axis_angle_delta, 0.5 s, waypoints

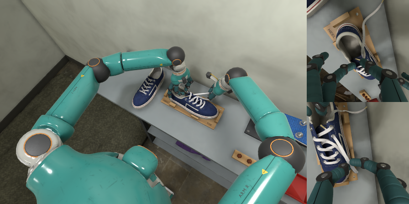R 605 -75 894, 16 27 -95, 99 -9 14, 15, tips 0 -17 146, 12 -8 133, -12 37 146. L 542 47 903, 1 -19 -98, 86 -50 10, 37, tips 0 12 145, 12 -72 146, -12 -11 147. Base. Camera 144 -131 1693, 31 31 -90, 54 -84 -10

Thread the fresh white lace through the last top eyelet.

right position: -1.1 -0.3 0.6; rotation: -0.36 -0.04 -0.93 9.0; gripper: 1.4; thumb: 0.0 0.1 0.0; index: 0.0 0.0 0.0; middle: 0.0 0.1 0.0
left position: 0.0 0.0 0.0; gripper: 3.7; thumb: 0.0 0.0 0.0; index: 0.0 0.0 0.0; middle: 0.0 0.0 0.0
base: 0.0 0.0 0.0
